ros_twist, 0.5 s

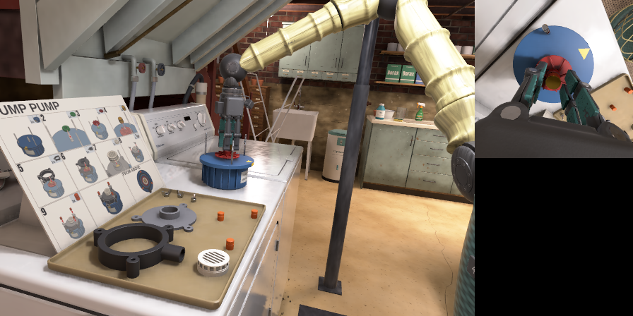R 656 -548 135, 0 0 -100, -43 90 0, 36. Camera 539 472 342, 8 -97 -24, -99 -10 7

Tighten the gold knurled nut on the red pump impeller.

twist: {linear: {x: 0.004, y: 0.004, z: -0.001}, angular: {x: 0.00, y: -0.01, z: 2.16}}
gripper: {position: 0.036}
